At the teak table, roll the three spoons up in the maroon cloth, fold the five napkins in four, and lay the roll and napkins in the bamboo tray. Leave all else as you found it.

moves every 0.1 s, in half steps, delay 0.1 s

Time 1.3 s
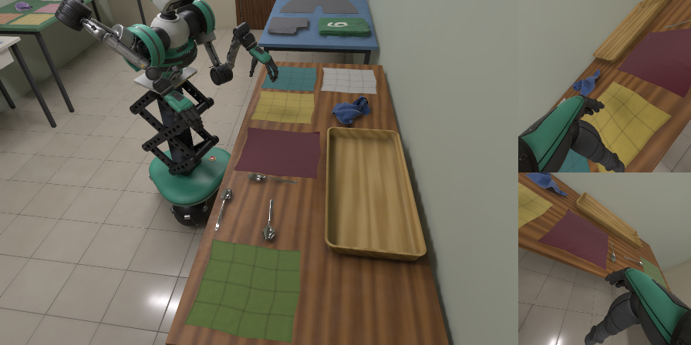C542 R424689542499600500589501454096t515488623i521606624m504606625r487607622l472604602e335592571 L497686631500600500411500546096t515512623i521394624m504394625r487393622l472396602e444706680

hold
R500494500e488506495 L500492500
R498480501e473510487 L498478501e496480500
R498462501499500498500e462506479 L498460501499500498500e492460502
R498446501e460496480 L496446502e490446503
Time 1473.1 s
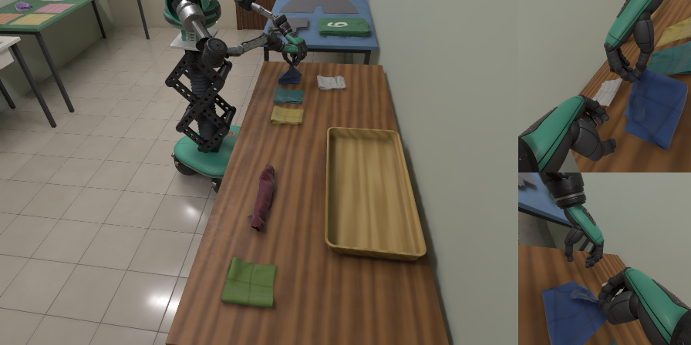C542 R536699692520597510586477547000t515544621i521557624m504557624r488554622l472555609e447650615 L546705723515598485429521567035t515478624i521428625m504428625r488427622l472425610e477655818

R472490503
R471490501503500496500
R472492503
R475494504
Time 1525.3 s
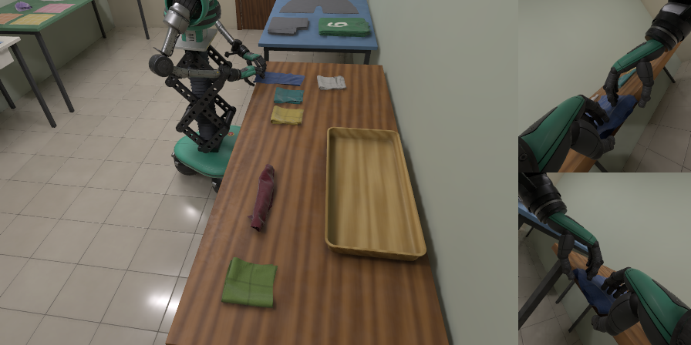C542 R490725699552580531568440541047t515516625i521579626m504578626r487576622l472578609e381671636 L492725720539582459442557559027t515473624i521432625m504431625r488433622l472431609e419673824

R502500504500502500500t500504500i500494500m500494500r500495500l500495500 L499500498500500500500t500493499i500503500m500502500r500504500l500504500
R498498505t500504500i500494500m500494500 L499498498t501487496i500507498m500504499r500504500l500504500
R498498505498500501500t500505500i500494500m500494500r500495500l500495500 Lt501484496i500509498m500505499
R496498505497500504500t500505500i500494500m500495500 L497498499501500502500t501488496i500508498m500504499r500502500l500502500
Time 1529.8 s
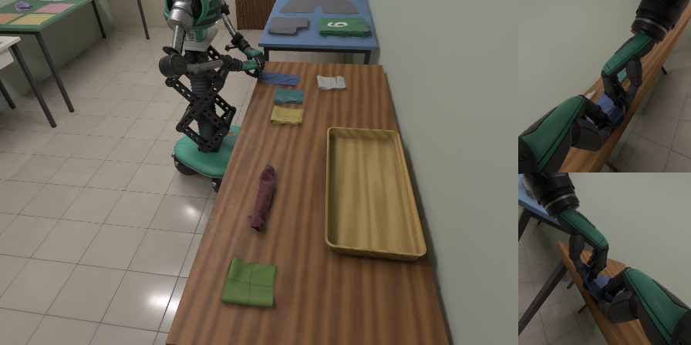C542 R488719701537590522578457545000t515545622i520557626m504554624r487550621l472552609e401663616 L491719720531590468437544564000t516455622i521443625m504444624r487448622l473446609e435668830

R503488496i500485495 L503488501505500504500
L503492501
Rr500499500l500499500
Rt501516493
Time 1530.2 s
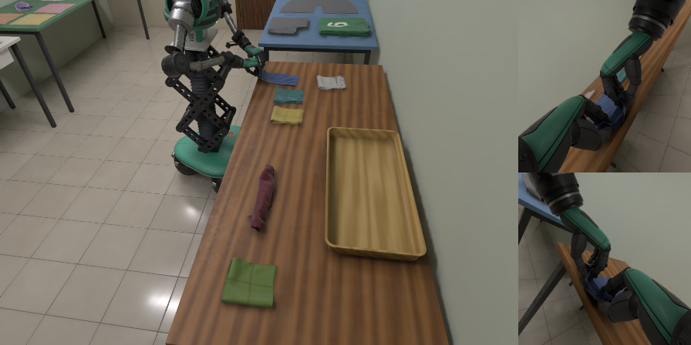C542 R489717701534592520579461546000t516545622i522557626m505554624r487550621l472552609e404661614 L492717720528591471436541565000t516455622i522442625m504444624r488449622l473447609e439668830

hold
R502498499
R502496499499500503500i498485494 L503498501
R504492498m500495498 L504492500503500501500
R507486496497500504500 L508484498505500504500
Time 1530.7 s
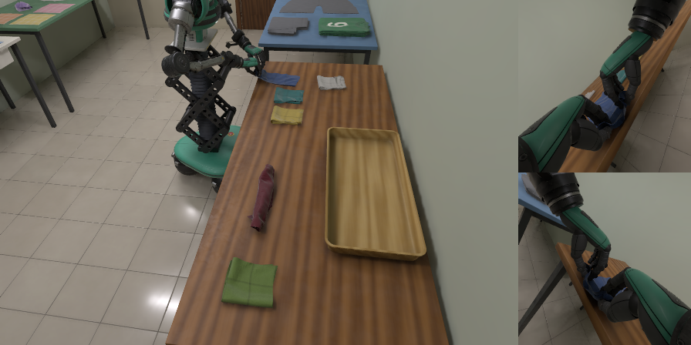C542 R489717701534592520579461547000t516545622i522557626m505554624r487549621l472551609e404661614 L492717720528591471436541565000t516455622i522442625m504444624r488449622l473447609e439668830

R509480495496500505500 L512480496505500506500
R512474494497500506500 L515474494505500506500
R514472493495502507500r500499500 L519470493507500505500
R516472492496502509500 L520468492508500507500
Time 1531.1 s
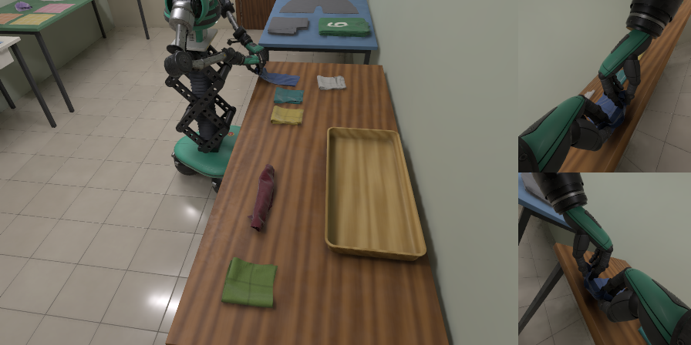C542 R490713700531594518581465547000t516545622i522557626m504553625r487549621l472551609e408659612 L494713719525593474435536566000t516455622i522442625m504444624r488449622l473447609e443667830

R516472492495502507500 L521468493508500507500e544492488
R518474491497500506500 L521470493508500507500
R520474492497500506500 L523474492507500505500
R522478491497502506500i498484494 L525478492505500504500
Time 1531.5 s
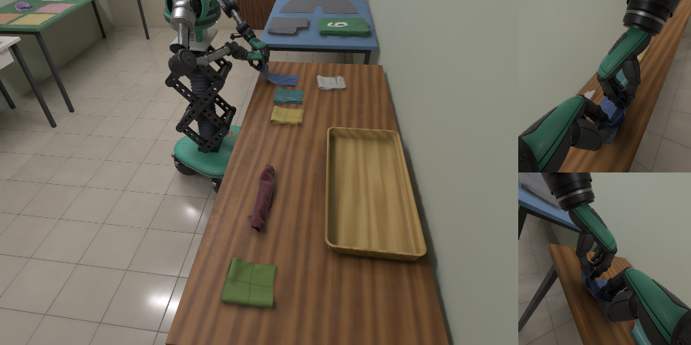C542 R493708699526595515583470547000t516545622i522557626m504553625r487548621l472551609e413657610 L498707718521596479433530568000t516455622i522442625m504444624r488449622l473447609e451666828

R524480490497502506500 L529478491505500504500
R528482490496502505500 L534480491505500504500
R534482487497502504500l500499500 L537480489504500503500
R536482488497502504500t501517493 L539482489504500503500
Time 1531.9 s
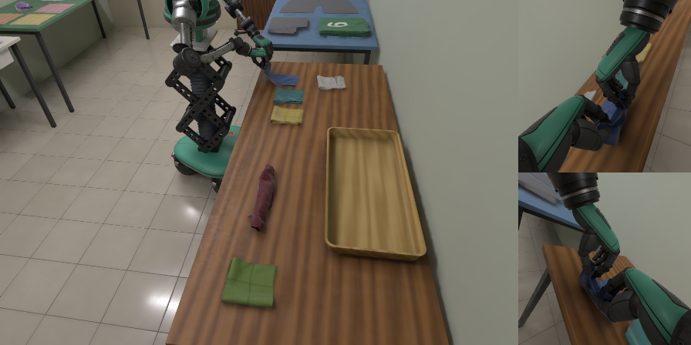C542 R498704697522597512584475547000t516545622i522557626m504553625r487548621l472551609e418657610 L503703716517597482433525569000t516455622i522442625m504444624r488449622l473447609e457666824

R538484487497500504500 L539484489504502503500
R536488488497500504500 L537488489504502503500
R536492488497502504500 L538492491504500503500
R535498489497502504500 L536496490504500503500
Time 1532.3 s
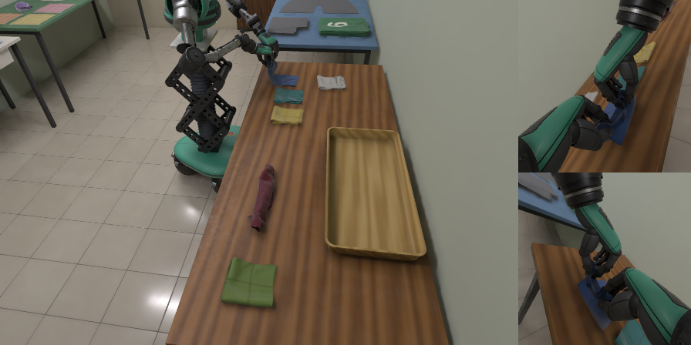C542 R505701695519598511585478547000t516545623i522557627m504553625r487548621l472550609e424656610 L510701713515598484433522571000t516455622i522442625m504444624r488449622l473447609e463666821

R533502490497502504500 L534502491
R531508490497502504500t501517492 L532508492504502503500
R531512490497502504500 L533512494
R531516490497502504500 L532514492504500503500
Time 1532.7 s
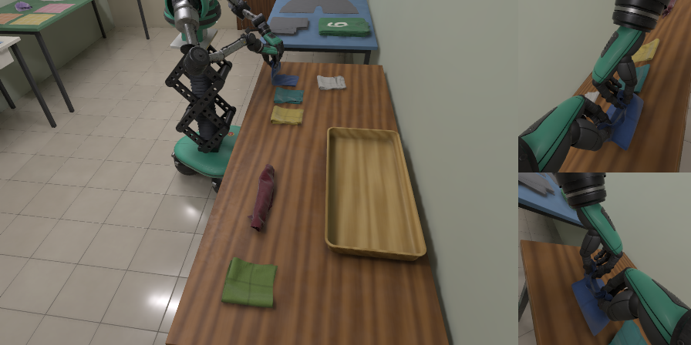C542 R511702693517598509586481547000t516545623i522557627m504553625r487548621l472550609e428657612 L516701711513598486433519572000t516455622i522442625m504444624r488449622l473447609e468666817

R528518490e520502508 L530516493
R528518490499502503500 L528518492501500502500
R527518491 L528518492501502502500
R525518492498502501500 L529518494
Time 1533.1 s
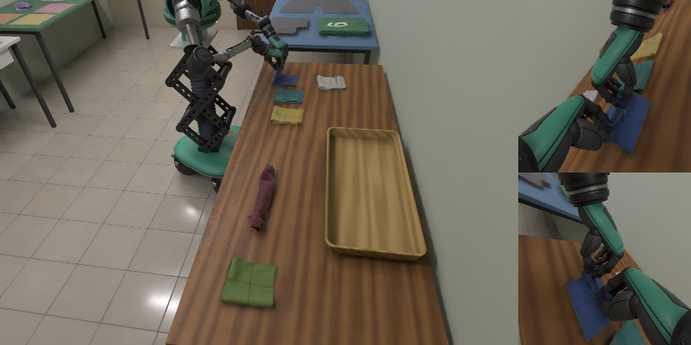C542 R517705692514599508587484546000t516545623i522557627m504553625r487548621l472550609e432658614 L521704710511599488433516572000t516455622i522442625m504444624r488449622l473447609e470666813

R525522492 L529520494
R525524492498502501500 L527524495502500499500
R525526492 L527526495503502501500
R522524491498502501500 L524524494
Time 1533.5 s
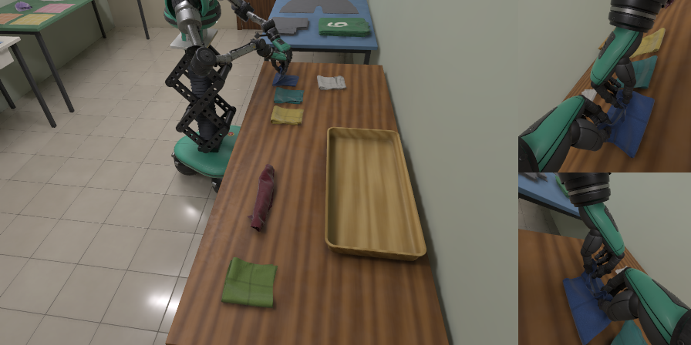C542 R521709690513599507588485545000t516545623i522557627m504553625r487548621l472550609e434660616 L527708708510599489434515573000t516455622i522442625m504444624r488449622l473447609e472666810

R520522492 L522522495
R515518494 L517518498
R511512494 L512512498
R505506497 L507506501
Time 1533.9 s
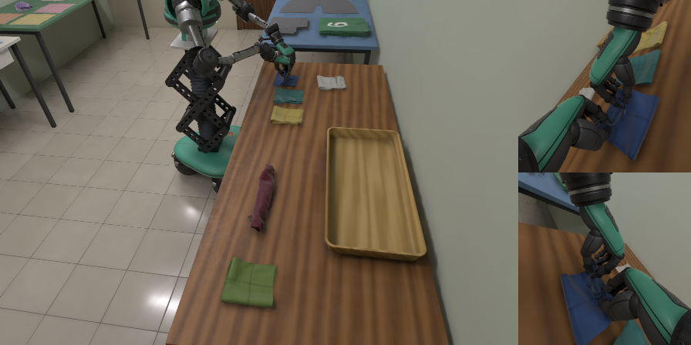C542 R525714689513599506588486545000t516545623i522557627m504553625r487548621l472550609e436661618 L531713707509599489434514574000t516455622i522442625m504444624r488449622l473447609e474667807

hold
hold
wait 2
R503502496503502501500 L505502502498500501500
R504504495 L507504501496498502500
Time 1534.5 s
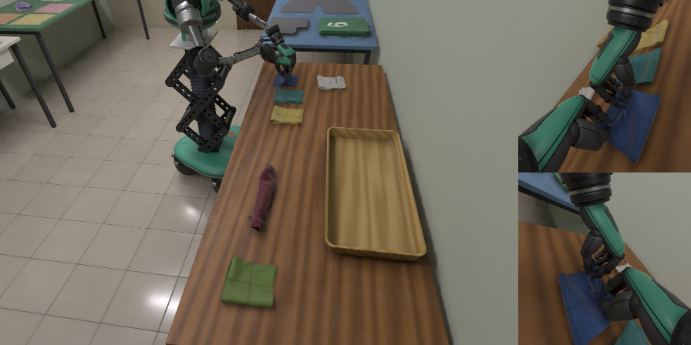C542 R526714689513599506588486545000t516545623i522557627m504553625r487548621l472550609e437661618 L531714707509599489434514574000t516455622i522442625m504444624r488449622l473447609e474667807

R509508495507500501500 L512506501495496503500
R512510494509500500500 L516510501490494503500
R516512492513500500500 L521514501488494504500
R518514491516502501500 L521516501487494505500
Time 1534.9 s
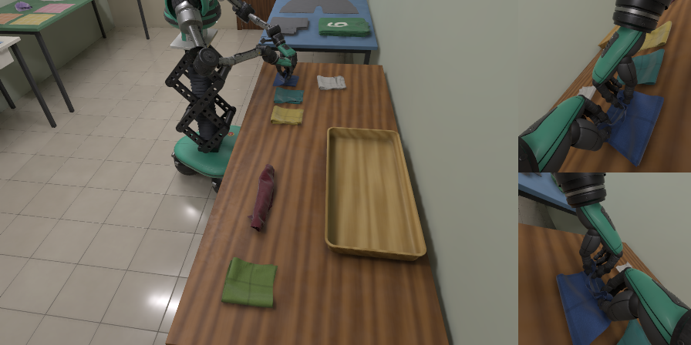C542 R528716688512599511589484544000t516545623i522557627m504553625r487548621l472550609e437661618 L533715706507599485433516572000t516455622i522442625m504444624r488449622l473447609e474667806

R518516491516502501500 L521514501485494506500
R518514491516502501500 L521514501485492506500e502500499
R516512492513500500500 L521512501487492505500
R516512492512500501500 L519512501488494504500m500504498
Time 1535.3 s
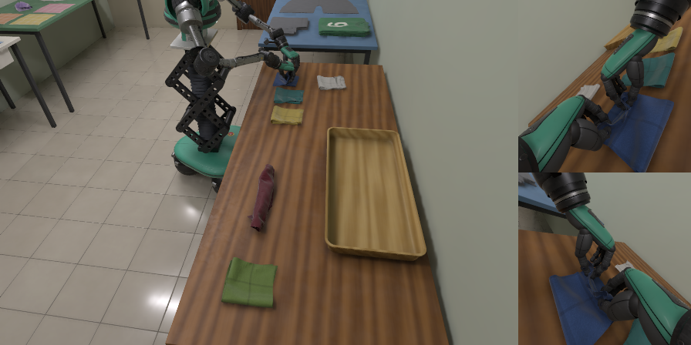C542 R531718687511597521589481541000t516545623i522557627m504553625r487548621l472550609e437661618 L537718706504597476429520568000t516455622i522442625m504444624r488449622l473447609e473668806

R512510494509500500500 L514510502491496505500
R508506494506502499500 L510506502493496504500
hold
L503502501
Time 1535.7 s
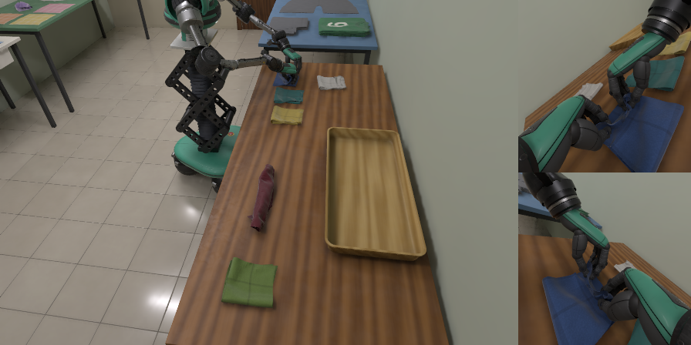C542 R534720687511595527589478539000t516545623i522557627m504553625r487548621l472550609e439660618 L540720705502595470426521564000t516455622i522442625m504444624r488449622l473447609e474668805

R499502498500500500500
hold
hold
R501500497
hold
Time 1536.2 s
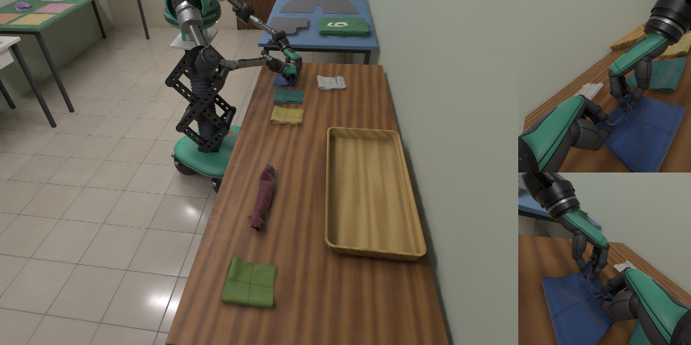C542 R534720687511595528589478539000t516545623i522557627m504553625r487548621l472550609e439660618 L540720705502595470426522564000t516455622i522442625m504444624r488449622l473447609e474668805

hold
L503500501
L506498499t501492497i499509497m500502499r500497500l500497500
L507498496t500503501i499502499m500499500r500494500l500494500
L507498496t499510503i499498500m500496501r500492500
L507500496t499514503i499495500m500493501r500491500l500494500
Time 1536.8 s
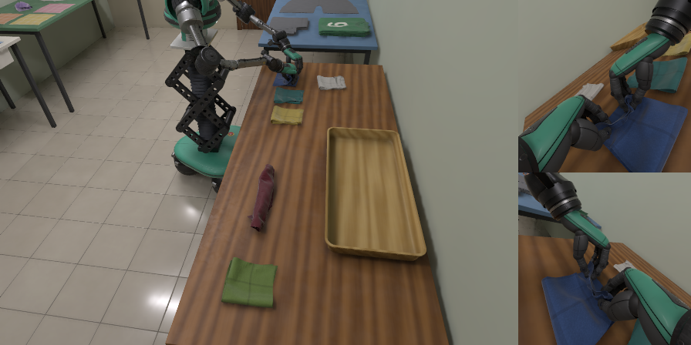C542 R534720687511595528589478539000t516545623i522557627m504553625r487548621l472550609e439660618 L540720705502595470426522564000t516457622i521443625m504443624r488445622l473443609e474668805

L507498496t499511502i500496500m500496501r500496500l500495500
L504498495t500508500i500494500m500494500r500494500l500492500
L504496495t500502500i500499500m500499500r500498500l500496500
L504498495t500505500i500495500m500495500r500494500l500493500
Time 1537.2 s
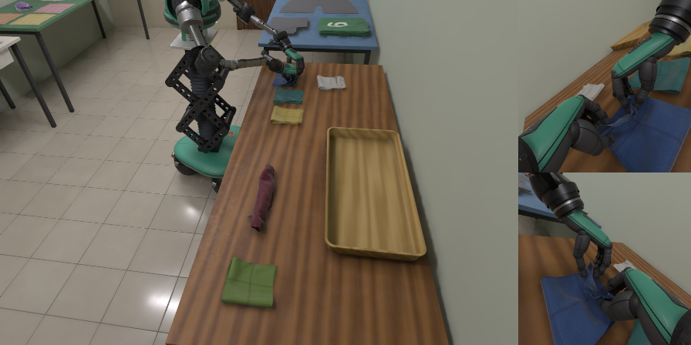C542 R534720686511595528589478539000t516545623i522557626m504553625r487548621l472550609e439660618 L542720704502595470426522564018t515470625i521437625m504437625r487437622l473435609e475668804

L506498495t500502500i500498500m500498500r500498500l500498500
L506498495t500506500i500494500m500494500r500494500l500494500
L504498495t500501500i500498500m500498500r500498500l500499500
L504498495t500506500i500494500m500494500r500494500l500494500
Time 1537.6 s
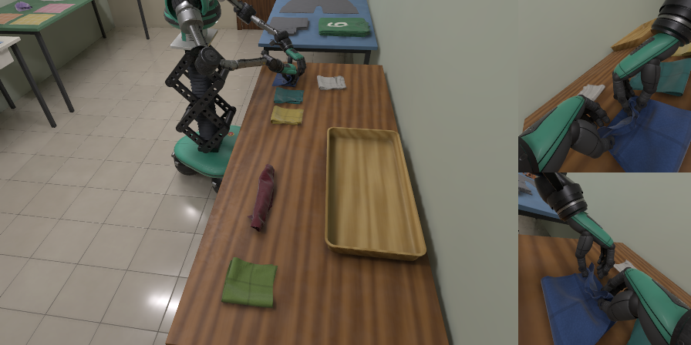C542 R534720686511595528589478539000t516545623i522557626m504553625r487548621l472550609e439660618 L543719703502595470426522564027t515474625i521433625m504432625r487432622l473430609e476667802

L504498495t500502500i500498500m500499500r500498500l500498500
L506498495t500507500i500493500m500494500r500493500l500493500
L505498497t500502500i500499500m500499500r500499500l500499500
L505498497t500506500i500494500m500493500r500494500l500494500
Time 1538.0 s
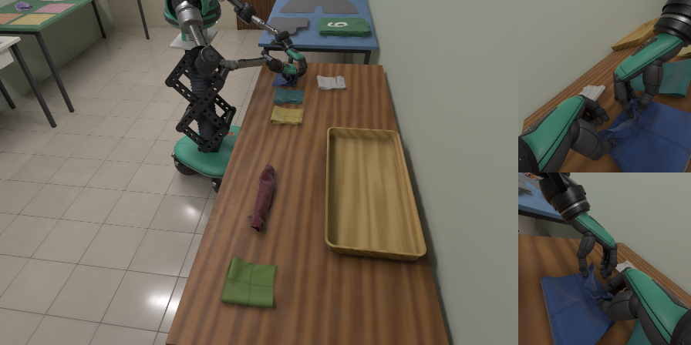C542 R534720686511595528589478539000t516545623i522557626m504553625r487548621l472550609e439660618 L544719702502595470426522564036t515479625i521428625m504428625r487427622l472425609e476667801

L504498495t500501500i500499500m500498500r500499500l500499500
L506498495t500507500i500493500m500493500r500493500l500493500
L506498495t500502500i500499500m500499500r500499500l500499500
L505498497t500507500i500494500m500494500r500494500l500494500
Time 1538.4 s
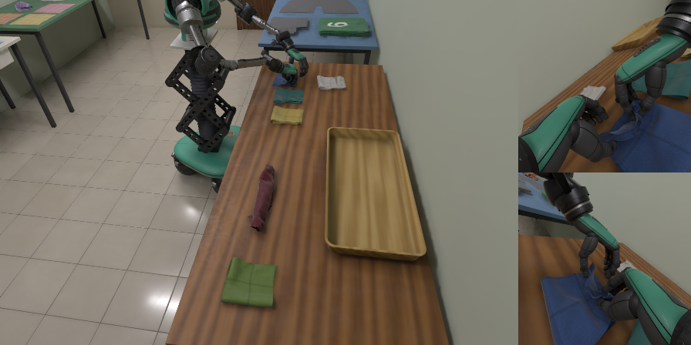C542 R534720686512595528589478539000t516545623i522557626m504553625r487548621l472550609e439660618 L545719701502595470426522564046t515483625i521423625m504423625r487422622l472420610e477667800

L504498495t500501500i500499500m500499500r500499500l500499500
L504498495t500507500i500493500m500493500r500493500l500493500
L504498495t501501500i500498500m500499500r500498500l500499500
L504498495t501507500i500493500m500494500r500493500l500494499
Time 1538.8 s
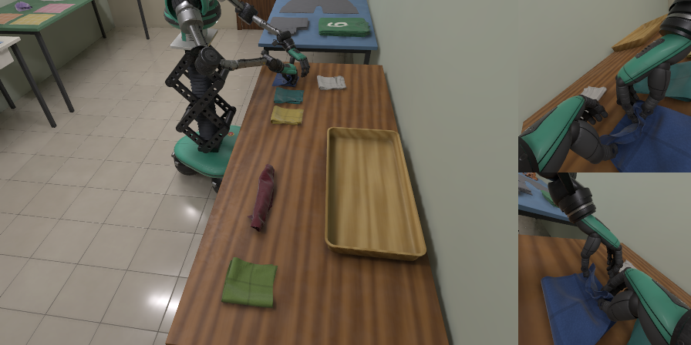C542 R534720686512595528589478539000t516545623i522557626m504553625r487548621l472550609e439660618 L546719701502595470426522564055t514488625i521418625m504418625r487418622l472415610e478667799

L504498495t500506500i500494500m500494500r500494500l500496499
Lr500495500
L502500499
Ll500499500
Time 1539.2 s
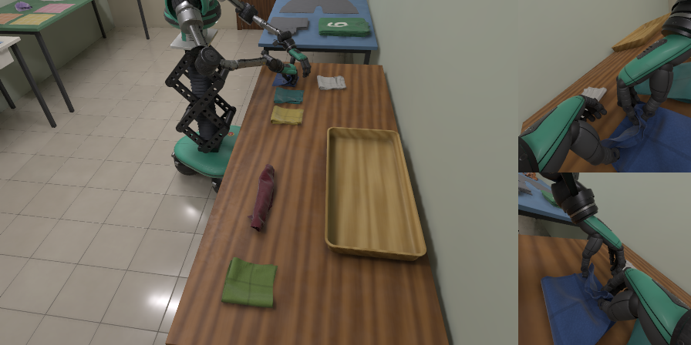C542 R534720686511595528589478539000t516545623i522557626m504553625r487548621l472550609e439660618 L547718700502595470426522564068t515494625i521412625m504412625r487411622l472410609e478667798

hold
hold
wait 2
R503500501503502501500t501515493i498485494 L502498504496492502500
R503500501504506503500t500506497i499491496m500499499r500504500l500504500 L504500507493484504500
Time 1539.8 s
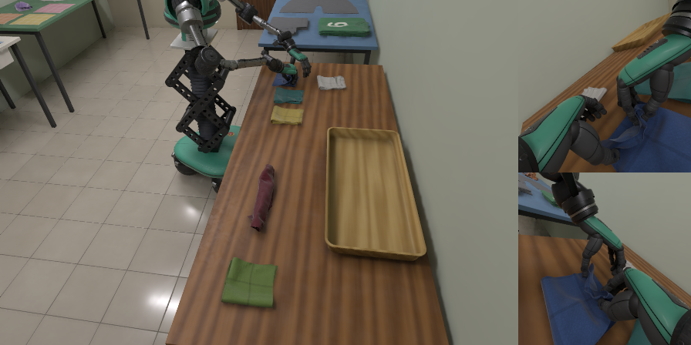C542 R534720686511595528589478539000t516545623i522557626m504553625r487548621l472550609e439660618 L547718700502595470426522563068t515495625i521412625m504411625r487411622l472409609e479667798

R504498500505508502500t499494501i500498498m500504500r500509500l500507500 L503500510491478505500
R504498500505508502500t499492502i500499499 L503500510492478506500
R504498500505508502500t499487502i500503499m500507501r500509500l500508500 L505500509492478506500
R504500500504508503500t500491501i500504500m500504500r500504500 L505502509492478506500
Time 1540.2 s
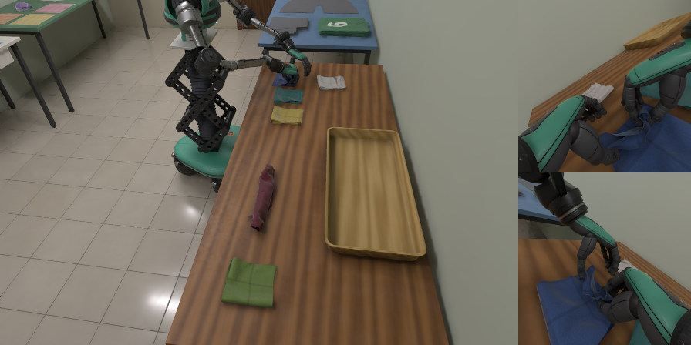C542 R535720687512594531592478534002t515540624i521556625m504557625r487556621l472557609e438661619 L548718701503593464417522551069t515495625i521412625m504411625r487411622l472409609e475670798

R504498500504508503500t500493500i500506500m500505500r500505500l500507500 L503502510491478505500
R506498499505508502500t500498500i500503500m500502500r500502500l500504500 L502500508491478505500
R504498500505508502500t500497500i500504500m500504500r500505500l500505500 L504500507493478504500
R504500500503508501500 L504500507494478505500
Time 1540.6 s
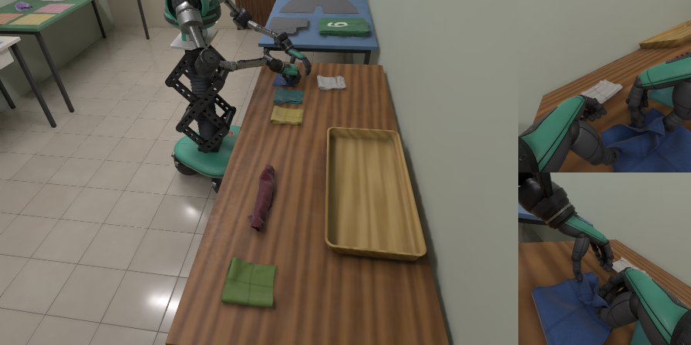C542 R536720686512594533594478528015t515532624i521562625m504562625r487562621l472564609e438663620 L549718703506591459409522536069t515495625i521412625m504411625r487411622l472409609e470674797

R505498502503508501500t500495500i500505500m500505500r500505500l500505500 L503500505495486503500
R507498501503506501500t500497500i500503500m500503500l500503500
R508498498503506501500t500495500i500505500m500505500r500505500l501505500
R508498498503506501500t500498500i500502500m500502500r500503500l501503500
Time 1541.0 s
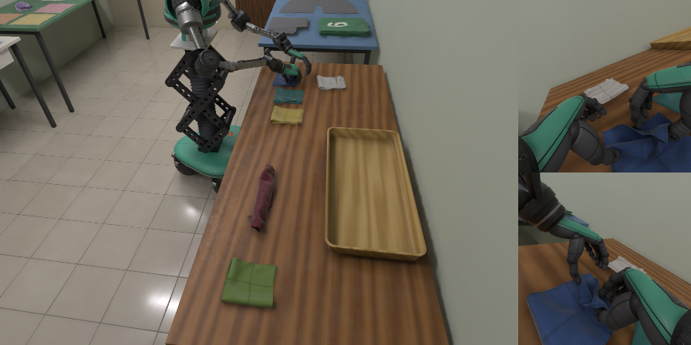C542 R537720687513593535595479523023t515528624i521566625m504566625r487567621l472569609e437664621 L550718704508590457406521528069t515495625i521412625m504411625r487411622l472409609e467676795

R508498498503506501500t500494500i500506500m500506500r500505500l500506500
R507498501503506501500t500497500i500502500m500502500r500502500l500502500
R506500499503506501500t500494500i500506500m500506500r500506500l500506500
R506500499503504501500t500497500i500502500m500502500r500502500l500502500
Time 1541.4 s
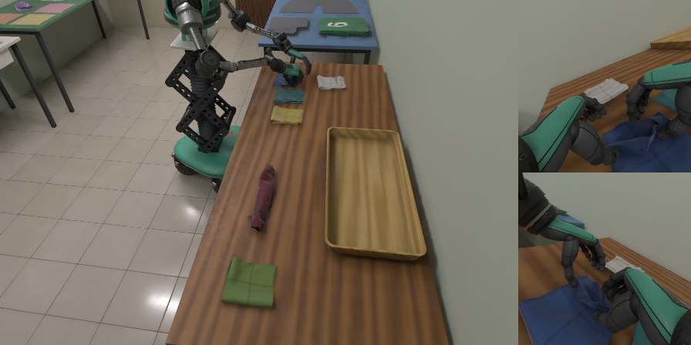C542 R539719686514592536596479518033t515523624i521571625m504571625r487571621l472574609e437665622 L549719704508590457406521528069t515495625i521412625m504411625r487411622l472409609e467676795

R508498498503504501500t500494500i500506500m500506500r500506500l500506500
R509496500502506499500t500497500i500502500m500502500r500502500l500502500
R509498500502506499500t500493500i500506500m500506500r500506500l500506500
R506498499503506501500t501498500i500502500m500502500r500502500l500502500
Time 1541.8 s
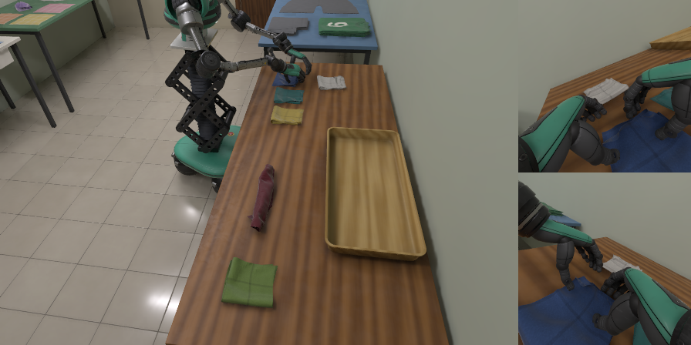C542 R540719686515592537597479514043t514518624i521576625m504576625r487576621l472579609e438666623 L550719704508590457406521528069t515495625i521412625m504411625r487411622l472409609e467676796

R508498498503506501500t501494500i500507500m500507500r500507500l500506500
R506498499503506501500t500498500i500502500m500502500r500502500l500502500
R507498501503506501500t500493500i500507500m500507500r501507500l500507500
R506498499503506501500t500498500i500501500m500501500r501501500l500501500
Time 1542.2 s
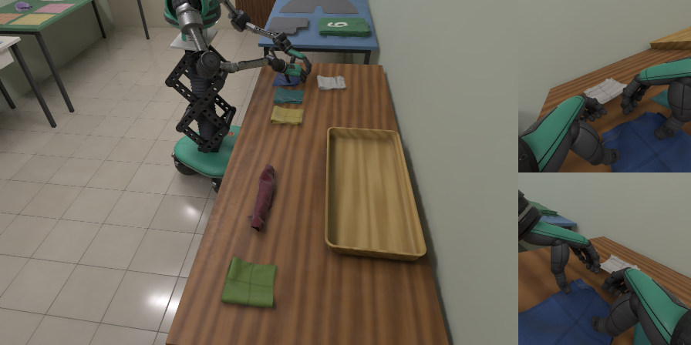C542 R542719686516591538597479510053t515513624i521581625m504581625r487582621l472584609e438667625 L549719704508590457406521528069t515495625i521412625m504411625r487411622l472409609e467676796

R506498499504504500500t500493500i500507500m500506500r500507500l500506499
R506500499502504499500m500505500
R506498499502504499500l500504500
Rm500502500
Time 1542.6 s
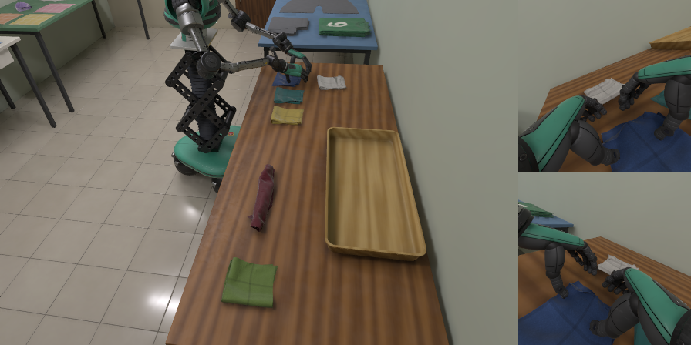C542 R543719686517590539598479507066t515506624i521588625m504587625r487588621l472590608e438668626 L549719704508590457406521528069t515495625i521412625m504411625r487411622l472409609e467676796

hold
R498500501
hold
R500496500 L500496500
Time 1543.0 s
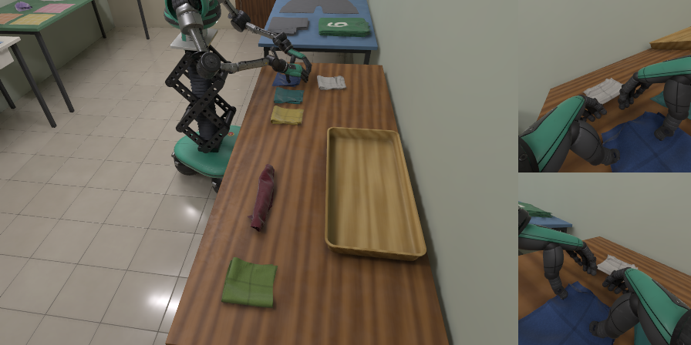C542 R543719686517590539598479506068t515505624i521588625m504588625r487589621l472590609e438669626 L549719704508590457406521528069t515495625i521412625m504411625r487411622l472409609e467676796

R500490500 L498490501
R499482498498498501500 L499482503503500501500
R497474499 L497476504
R496470497496500502500 L499470503503500501500
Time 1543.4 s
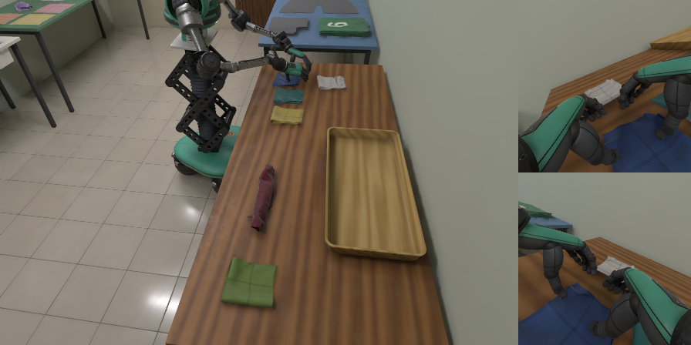C542 R543716686517591539598479507068t515505624i521588625m504588625r487589621l472590609e438668625 L549716704507591458406520528069t515495625i521412625m504411625r487411622l472409609e467676796

R496470497 L497470504503502501500
R492474497496500502500t500501500i500499500m500499500r500499500 L493472508505502502500t500499500i500501500m500501500
R487478498495500503500 L488476515507502501500t501494500i500504500m500502500
R478480500489500506500l500499500e497486486 L479480529510502502500t501500500i500501500m501500500r500501500l501501500
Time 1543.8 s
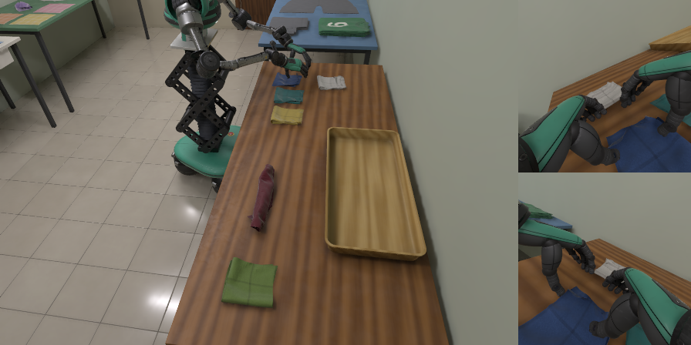C542 R542711685516592537598480507067t515506624i521588625m504588625r487589621l472590609e437667624 L548711705506592461406519529068t515494625i521412625m504412625r487411622l472409609e468675798

R467480501486500507500i500499500r500499500e496486484 L469482544515504503500t501494500i500504500m500502500
R458480502484500508500t500503500i500497500r500499500l500499500 L459482555518504504500t500501500i500499500m500501500r500502500l500501500
R452484503482500509500t500501500i500499500m500499500 L453482561520504503500e492480558
R448484505480500508500t500502500i500498500r500498500l500499500 L450484564522504502500i500499500m500501500l500501500
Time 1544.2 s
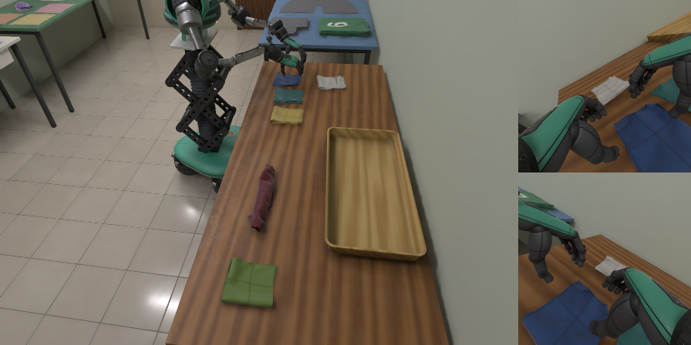C542 R535707685512595528599486508064t515507624i521586625m504588625r487588621l472589609e436665621 L542707715504595470407514533062t515491625i521415625m504413625r487413622l473411609e467673805

R446486505478500509500i500500501m500498500 L448486568524506503500
R450486504481500510500t500502500i500498500m500499500l500499500 L450488564522506504500t500499500i500501500r500501500l500501500
R456488503482500509500t500501500i500499500m500498500 L455488557520506503500t500493500i500504500m500502500
R465492502486500507500t500502500m500499500r500499500l500499500 L463492546517504502500t500501500i500501500m500501500r500502500l500501500
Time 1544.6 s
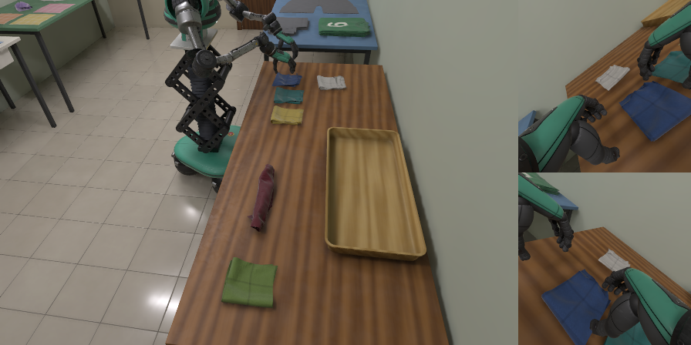C542 R524705685506599514599493509062t515509624i521585625m504586625r487586621l472588609e434663619 L531704728502599484408508538063t515492625i521414625m504414625r487414622l473412609e464668817

R474494502489500506500t500501500m500499500 L475494534513502502500t500494500i500504500m500503500
R485496501493500504500m500499500 L485496519508502503500t500502500i500499500m500501500
hold
R498500501
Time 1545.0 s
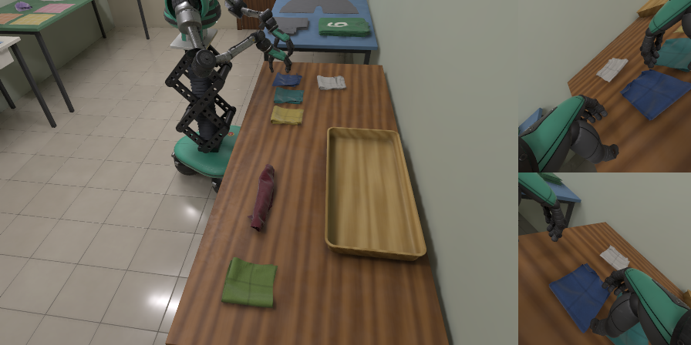C542 R520704685503600507600496509060t515510624i521584625m504585625r487585621l472587609e434663618 L527704734501600492408504540057t515489625i521417625m504416625r487415622l473413609e462665822

hold
hold
B500497500
B499489500
B497477501
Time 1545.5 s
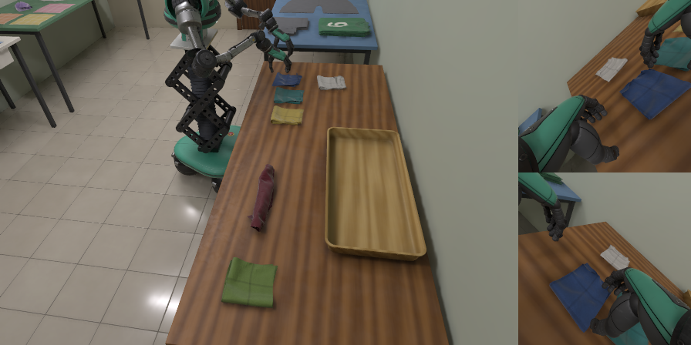C542 R520704685503600507600497509060t515510624i521584625m504584625r487585621l472587609e434663618 L527704734500600492408504540060t515490625i521415625m504416625r487415622l473413609e462665822

B496465501
B495456502
L497498495 B494450502
B494449502
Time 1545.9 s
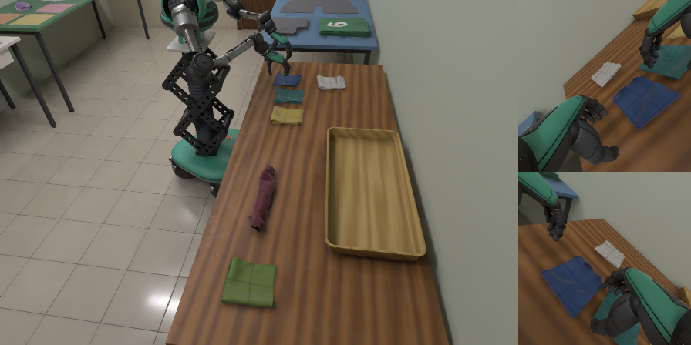C542 R517704673503600507599497510060t515510624i521584625m504584625r487585621l472587609e431663606 L523704723500600492408504540060t515490625i521415625m504416625r487415622l473413609e459665810

B494452502
B495459502
B496468501
B498480500
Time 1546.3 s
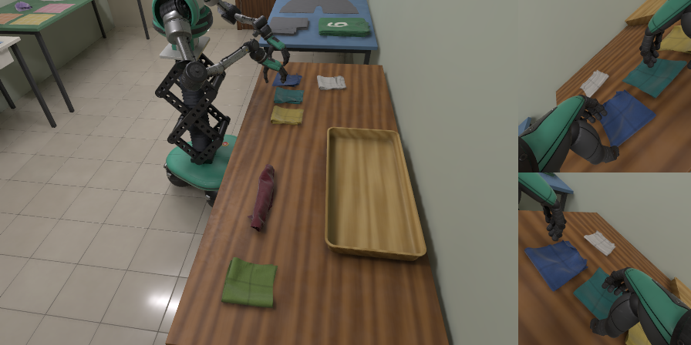C542 R512704655503600508599497510060t515510624i521584625m504584625r487585621l472587609e427663588 L518704704501600493408503539060t515490625i521415625m504416625r487415622l473413609e453665792

hold
hold
hold
hold
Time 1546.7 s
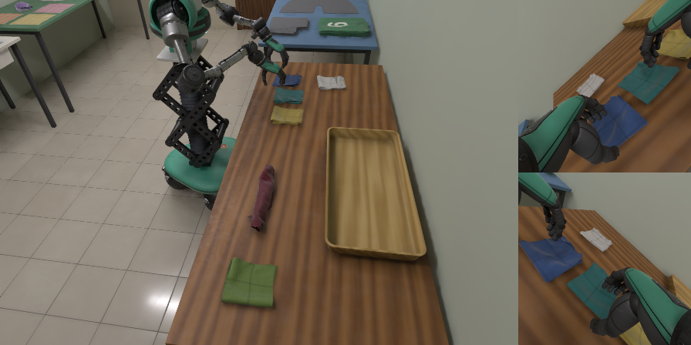C542 R511704650503600507599497510060t515510624i521584625m504584625r487585621l472587609e426663583 L517704699501600492408503539060t515490625i521415625m504416625r487415622l473413609e452665787

hold
R499506498501500502500 L495504496501500502500
R500512504500502504500 L492512497502500504500
R499522512498504505500 L487522500504498507500
